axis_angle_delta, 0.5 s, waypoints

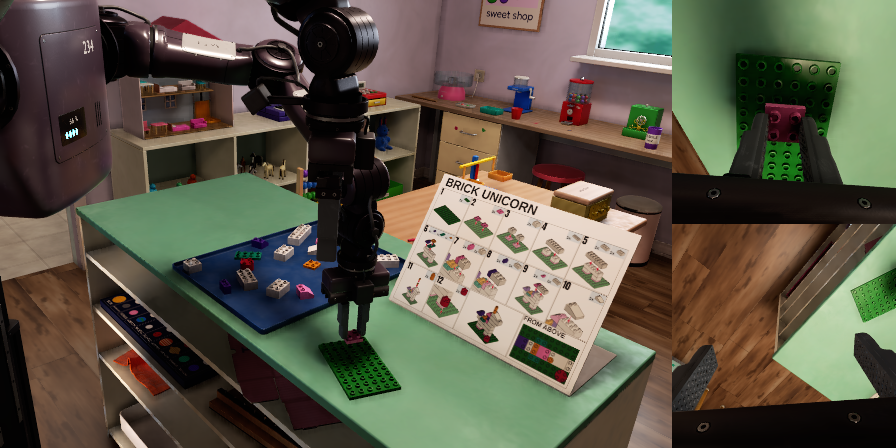R 488 -154 378, 0 0 -100, 0 100 0, 110. L 529 131 60, 0 0 -100, 92 39 0, 24. Base. Camera 509 -782 644, -2 92 -38, 100 4 5

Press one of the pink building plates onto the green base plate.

right position: 0.0 0.0 0.0
left position: 0.0 0.2 0.0; rotation: 0.38 -0.20 0.90 0.1; gripper: 0.0
base: 0.0 0.0 0.0
